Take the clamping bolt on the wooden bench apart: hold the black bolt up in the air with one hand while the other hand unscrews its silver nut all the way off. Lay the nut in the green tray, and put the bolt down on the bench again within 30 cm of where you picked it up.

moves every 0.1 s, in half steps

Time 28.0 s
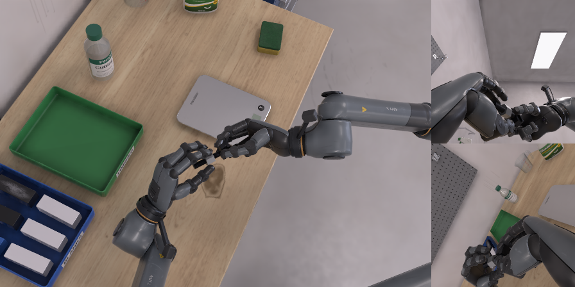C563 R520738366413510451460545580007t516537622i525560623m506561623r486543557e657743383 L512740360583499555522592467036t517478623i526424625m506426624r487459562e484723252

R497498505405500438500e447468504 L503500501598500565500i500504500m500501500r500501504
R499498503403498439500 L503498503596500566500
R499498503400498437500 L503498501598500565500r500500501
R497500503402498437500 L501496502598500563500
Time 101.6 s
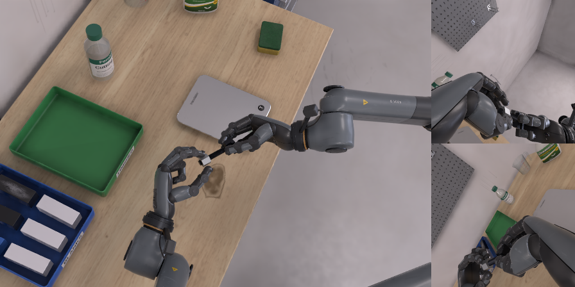C563 R523742370415515449464553577007t516537623i525560624m506560623r486543557e660735384 L510743360583500555549549428022t517472622i525433624m506432624r486457557e490704248

R498498501408498443500 L503502503591500561500m500495501r500502507
R498498501406498442500 L503502501591500561500r500501506
R498500501404500442500 L501502502591500561500r500501504
R499500498406500442500 L501500502590500559500r500500503
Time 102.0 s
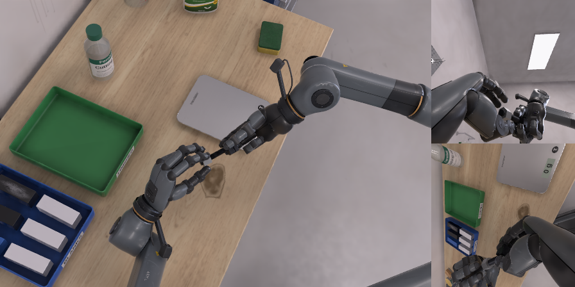C563 R523742371422513439499597523007t516537623i525560624m506560623r486543557e647733384 L510743361583500556513597481035t516479623i526428624m506427625r487460565e482726256

R499502498406500442500 L503498501590500559500r500500502
R499502498405500440500 L503498501591500561500
R501504497405500440500 L501498504591500561500e497534558
R501504496405502440500 L501498504591500561500
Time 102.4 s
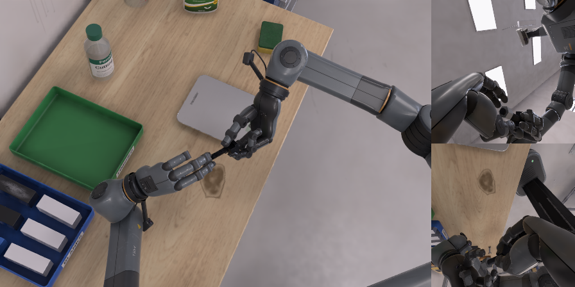C563 R523742371425505434537587466007t516537623i525560624m506560623r486543557e629735379 L510743361583499556475589538035t516479623i526428624m506427625r487460567e481738267

R501504496406502442500 L503496501591500561500
R500504494405500440500 L502496499590500564500
R502504493405500440500 L500496500589500562500
R501504491408502441500 L500496500589500562500
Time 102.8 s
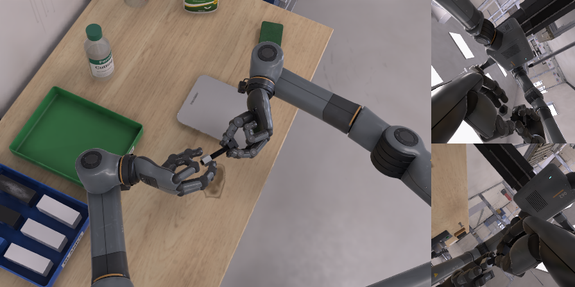C563 R523743370424492435563514424007t517537623i525560624m506560623r486543557e614743369 L510743362583499556445517582035t516479623i526428624m506427625r487460567e481738273

R504504492408502441500 L502496499591500561500e498462480
R506502492406500442500 L503496501591500561500
R506500494406500442500 L502498499589498562500
R506498494408500441500 L501498497588498560500e509432430
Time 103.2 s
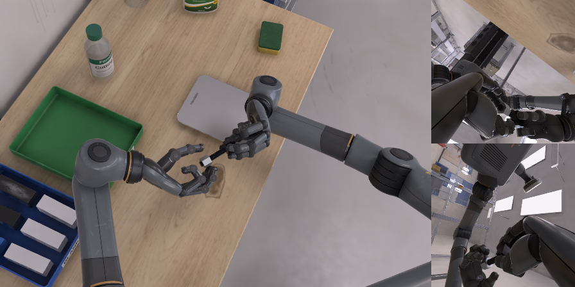C563 R523743369419487444551438441007t517537623i525560624m506560623r486543557e621762366 L510743362583499556455440566035t516479623i526428624m506427625r487460567e481729266

R506496494408500441500 L501498496588500560500
R506494494405502440500t505524489i500488495 L503496497588500558500
R505494494408502441500 L506496498580500552500
R505494496408502441500 L506500498570498547500e571356459
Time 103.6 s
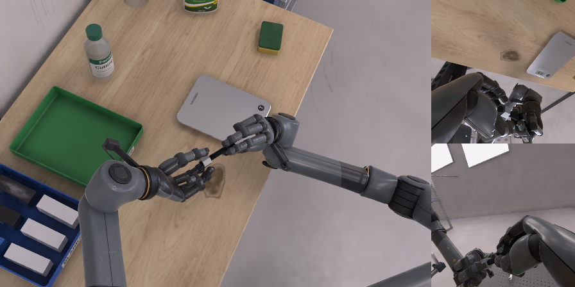C563 R524743369413490452512401500007t517537623i525561624m506560623r486543557e639783358 L510742361584499555490401513035t516479623i526428624m506427625r487460567e488705251

R505494496408502441500 L502502499567496546500
R503496497413502444500 L496500499566496544500
R501498496447502464500 L492502496542496527500
L495502497516496510500
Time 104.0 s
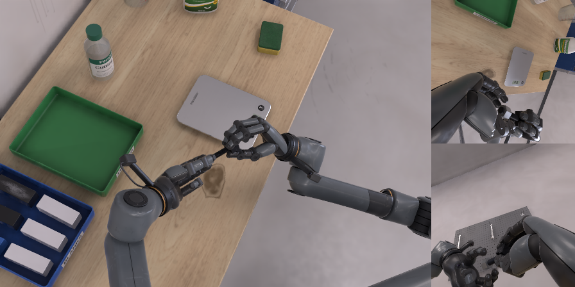C563 R525742369410497456478417552007t518537623i525561624m506560623r486543557e652791350 L511743361584500554518406472035t516479623i526428624m506427625r487460567e498691244

L496502501
hold
hold
hold
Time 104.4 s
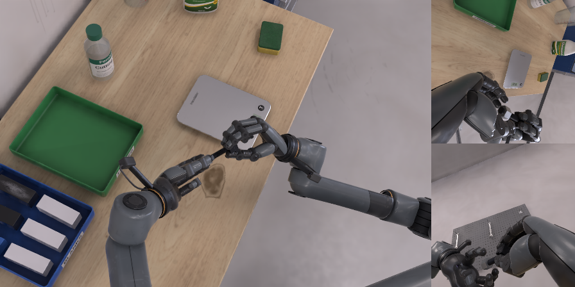C563 R524742369410498457476419554007t518537623i525561624m506560623r486543557e652791350 L510743361583500556520407470035t516479623i526428624m506427625r487460567e499691244

R500498500 L502498499
L501500502
hold
Rt503523491
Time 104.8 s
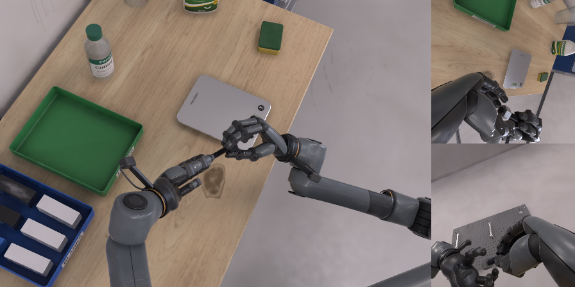C563 R524742369410498457476419554007t518537623i525561624m506560623r486543557e652791350 L510743361583500556520407470035t516479623i526428624m506427625r487460567e499691244

hold
hold
R500500500503500501500 L502498499497502497500t500495501i500504501m500506500
R500500500505500503500 L502498499494502495500t500490501i499509501m500511500
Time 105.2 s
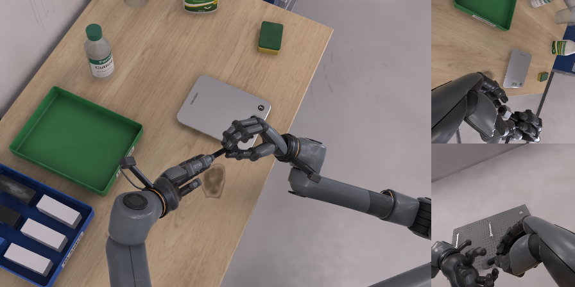C563 R524742369410498457477419553007t517537623i525561624m506560623r486543557e651791350 L511743361583500555519406471033t517478623i526429624m506429625r487460567e498691244

R500500500506500505500 L500500500494500495500t500489500i499511500m500511500
R502498499506500505500 L500500500495500497500t501492498i500504499m500504499r500500499
R502498499506500505500 L502500499495500497500t500498500i500503500m500502500r500501500
R502498499508500504500 L500500500495500497500t501492498i500505499m500505498r500500499
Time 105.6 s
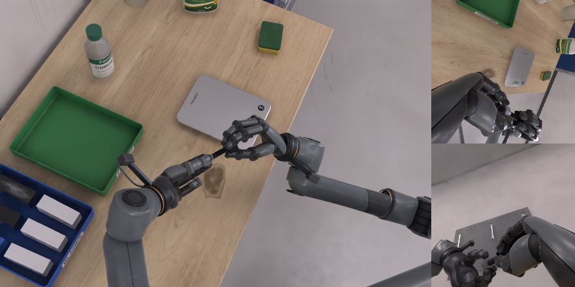C563 R524742369410497457479416550007t517537623i525561624m506560623r486543557e651791350 L511743361583500555517405474016t517469623i525436625m506437625r487460566e498692245

R500498500508500506500 L500500500494500495500t502482494i499511497m500510496r500500497
R500500500511500509500 L500500500492500494500t503472489i499514495m500514494
R500502500532500521500 L500500500474500483500t503476491i499512496m500512495r500500497
R501502502558500538500 L502498499455502470500t503478492i499511496r500500497
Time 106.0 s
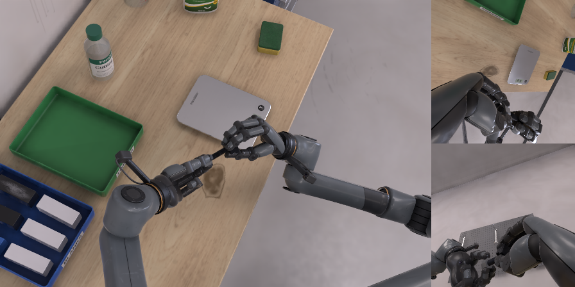C563 R524742368410495456487409538007t517537623i525561624m506560623r486543557e649789352 L511743361583500555510402484012t516467623i525439624m506438624r487460563e496693246

R497504505580500552500 L501500502444502461500t503480493i499510497m500511496r500500497
R495506506591500561500 L496500501435502455500t503482494i499509497m500510496r500500497
R495506504595500562500 L492500501428500452500t502484494i499508497m500509496r500500497
R494504502595500562500 L493502498418500446500t502487496i500506498m500507497
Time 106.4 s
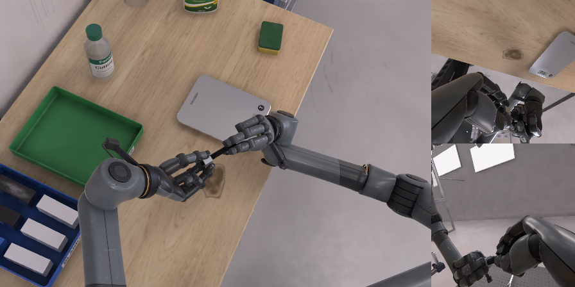C563 R524743369414487451528407476007t517537623i525561624m506560623r486543557e633777361 L510743362583499556478407530012t516468623i525439624m506438625r487460559e484717254

R500502506595498562500 L500500500412502442500t502488496r500499498
R502498508598498563500 L504498501407502439500
R502496508600500563500 L503498501404502436500r500499499e496548566
R500494506600500563500 L499498498404502434500t502487496m500508497r500499499
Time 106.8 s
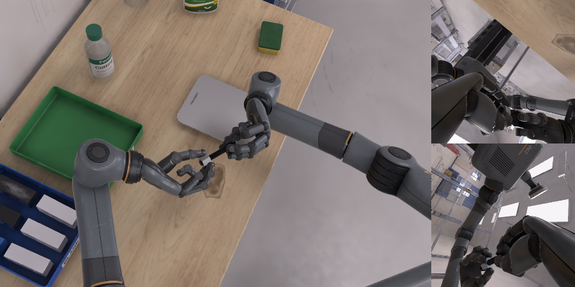C563 R523744370420486441560466428007t517537623i525561624m506560623r486543557e615754367 L510743362583500556448464577013t517468623i525439624m506438625r487459557e481733270

R499494504599500561500t503524490i500487496m499491496 L499498496406502435500t502486496i499507498r500499499
R501492504600500563500 L499498496406502435500t502485495m500509496r500499499
R504494505600500565500 L501500497404500434500
R504494505600500563500 L501500497404500434500t501486496
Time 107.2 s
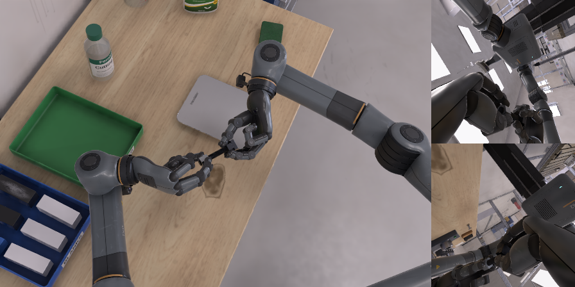C563 R523743370425495434556549433007t517537623i525561624m506560623r486543557e620741374 L510743361584500555451547574013t517468623i525439625m506438625r486457556e481740273

R503494503597500561500 L499500496406500435500e501490456
R504492501600500565500 L499498496404500436500
R506494498600502565500e597478534 L499498496404498436500
R506494500600502565500 L499500498402498435500t502486496i500506498m500507497
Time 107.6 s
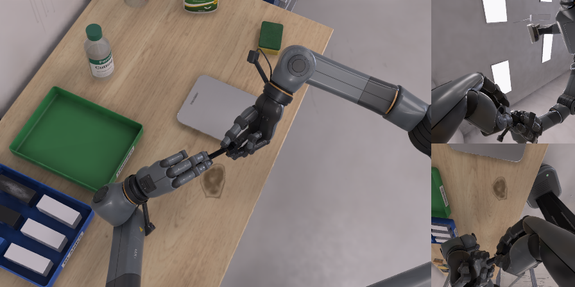C563 R522742370425506434524595481007t517537623i525561624m506560624r486543557e638735382 L510743361584500554482594528013t516468623i525440624m506439625r486457556e481736263

R508494499598502563500 L501498497404498436500
R508494498598502565500 L499498498402500437500t502487496i500505498
R507496496598500565500 L499500498402500435500t502488496
R507498496598500563500 L499500498402498437500
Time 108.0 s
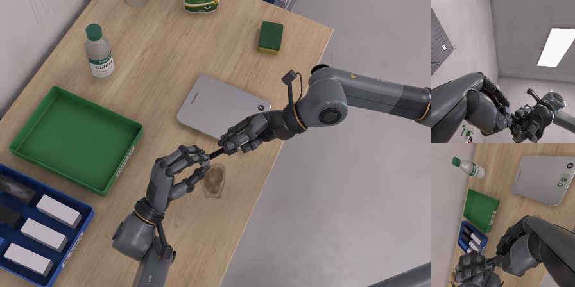C563 R523741370419514444474577558007t517537623i525561624m506560624r486543557e655735384 L510743361584499554533581451013t516468623i525440624m506438625r486457556e484718252

R509498495591502561500 L501500497403498439500t502486496
R510498493581500556500e538558488 L501500497405500440500t502484495i500506498m500509496
R508500493580498554500e524608476 L501500497408500441500t502483495e566394477
R505500494580500554500e514640458 L499500498413500444500m500510496
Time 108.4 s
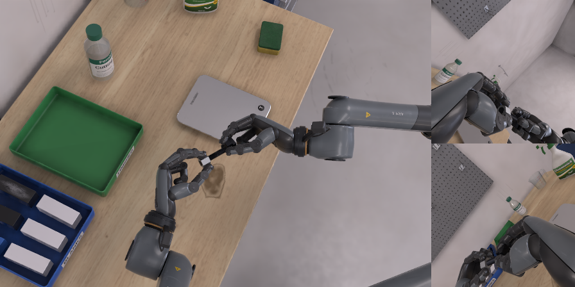C563 R523741370413512452453512588007t517537623i525561624m506560624r486543557e663746382 L510743361584499555554511417012t516468623i525440624m506438625r486457556e496694247

R505500496556500539500 L497500497440498462500
R506498498521502519500 L499502496475498487500
Lt502486496m500509496
R501500497499500503500 Lt502487496
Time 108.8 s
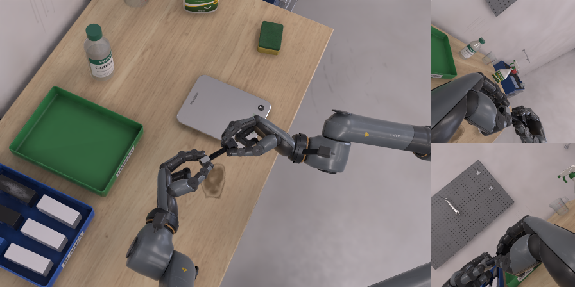C563 R524741369411509455454481587007t517537623i525561624m506560624r486543557e664759377 L510743361583499556554480419012t516467623i525440624m506438625r486457556e502686246

R502498499 Li500505499
Lt502488496
Lt501490497i500504499m500507497
R504496499496500499500e501506497 L499500498501502502500t500496499i500502499m500503499
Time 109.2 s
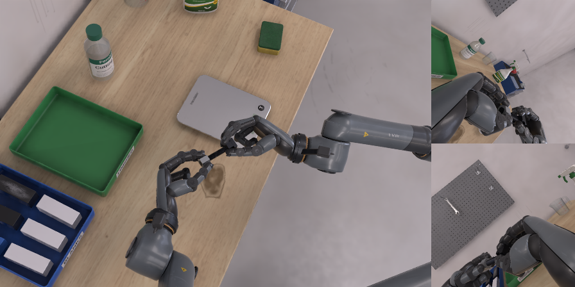C563 R524742369411509455454481587007t517537623i525561624m506560624r486543557e664759377 L510743361583499556554480419013t517468623i525439625m506438625r486457556e502686246

R504496499492500496500e501506497 L499500498504502505500t500501500i500500499m500499500
R502496499477500488500 L499502498519500513500t500501500i500499500
R503496501459500477500e497464516 L501502497538498526500t500502500i500499500m500499500
R501494502443500466500 L502500499559500540500t500502500i500498500m500498500
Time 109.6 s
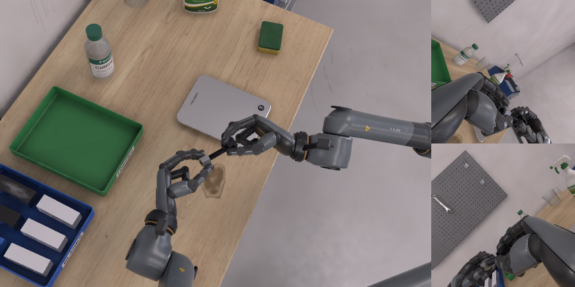C563 R524741370412510454454500589007t517537623i525561624m506561624r486543557e664756378 L510743361583499555555497417017t517470624i525437625m506436625r486457556e499690246

R499496503434500458500 L502500499578500553500t500505500i500496500m500496500r500500501
R497498503424500451500 L500502500590500559500t500509500i501490500m500490499r500501505
R497498503415498445500 L501504502592500559500i501492500m500492499r500503506
R497498503410498442500 L501502502590500559500m500496500r500502507
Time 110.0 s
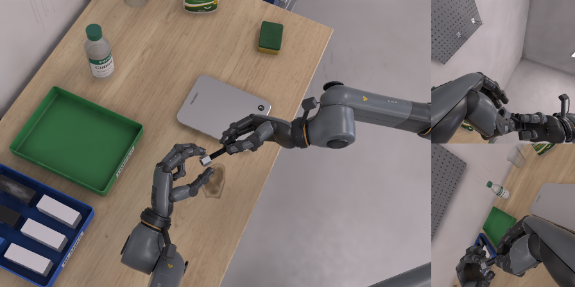C563 R524741370416514448462553576007t517537623i525561624m506561624r486543557e658744383 L510743361583500555545558432030t517476624i526430625m506429625r487458559e487710250

R497500505408500443500 L503502501590500559500r500501505
R499500503408500441500 L503500501593500561500m500501500r500500504
R499502503408498441500 L503500501592500559500
R498504501408498441500 L501500502590500559500
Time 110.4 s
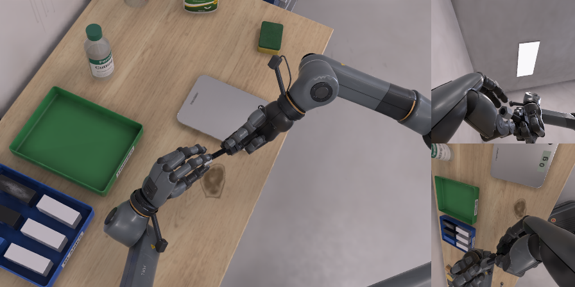C563 R524742371422511438503599514007t517537623i525561624m506561624r486543557e644740383 L510743361583500555502600498035t517479624i526428624m506427625r487460566e482732259

R498506501408500441500 L501500504591500561500e496554560
R498506501410500441500 L503498503590500559500
R500506500408500441500 L503496501590500559500
R501506496407500439500e423508463 L501496502591500561500
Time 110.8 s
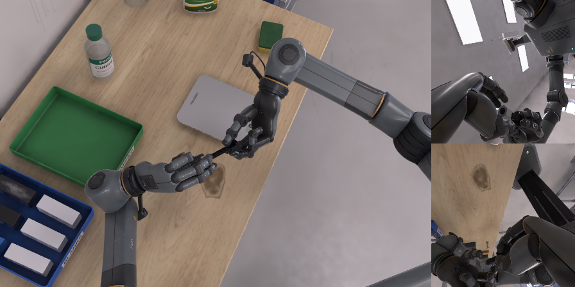C563 R524742371425502433540582458007t517537623i525561624m506561624r486543557e626740377 L511743362583499556466578553035t517479624i526428624m506427625r487460566e481741270

R501508496407500439500 L501498502591500561500
R501506496408500441500 L501496502591500561500e497476518
R502506493408500441500 L500496500589498562500
R504504492408500441500 L501496497589498562500
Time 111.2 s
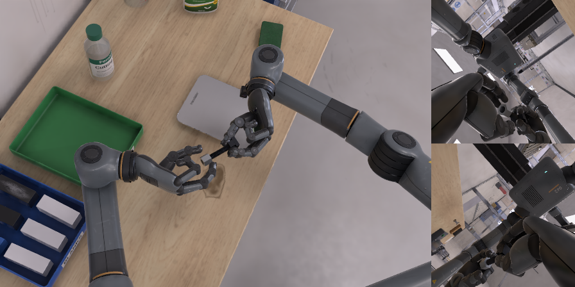C563 R524743371423490437563504423007t517537623i525561624m506561624r486543557e614746368 L510743362583499556444497583035t517479624i526428624m506427625r487460566e481737274

R504504492407500439500e529582487 L503498497591500561500
R504502492407500439500 L504496499591500561500
R505502494407500439500 L502496499591500561500
R506498494408502443500 L501498497586500559500e516422424
